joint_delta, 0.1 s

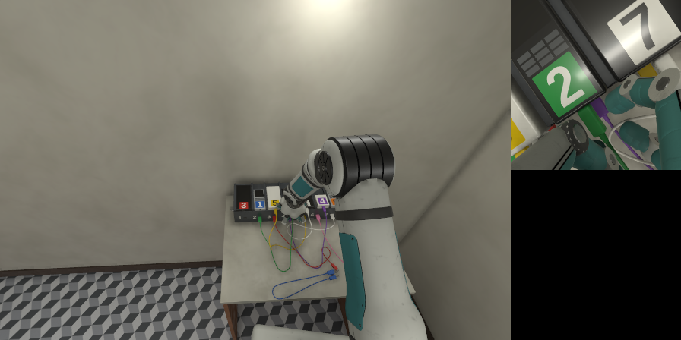R joints -13 45 105 -37 11 -140, 653 111 91, 37 -3 -93, -92 -16 -36, 41, tips 0 27 99, 24 -7 138, 17 23 138, -17 24 139, -20 -6 137. Torso joints 790. Base. Camera 25 197 922, 72 8 -69, 11 -99 0

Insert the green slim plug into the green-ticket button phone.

R499501497501502501509t500500500i513495504m507510503r492511503l489494504 B500500500
